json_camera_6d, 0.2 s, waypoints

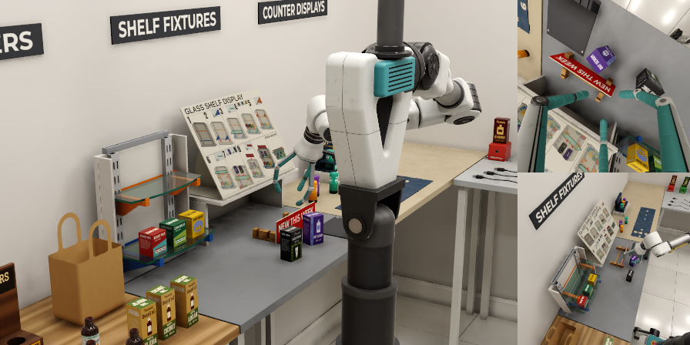R 100 61 2274, -26 78 57, -56 36 -74, 68, tips 0 -40 199, 35 21 199, -35 20 199. Base. Camera 837, -1 -96 -27
{"arm": {"position": [0.100, 0.061, 2.274], "rotation": [0.787, 0.515, -0.340, -0.559, 0.363, -0.745], "gripper": 0.068, "thumb": [0.000, -0.040, 0.199], "index": [0.035, 0.021, 0.199], "middle": [-0.035, 0.020, 0.199]}, "base": [0.000, 0.000, 0.000]}

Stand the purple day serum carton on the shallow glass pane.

{"arm": {"position": [0.130, 0.064, 2.293], "rotation": [0.696, 0.479, -0.535, -0.695, 0.262, -0.669], "gripper": 0.068, "thumb": [0.000, -0.041, 0.199], "index": [0.035, 0.021, 0.199], "middle": [-0.035, 0.020, 0.199]}, "base": [0.000, 0.000, 0.000]}
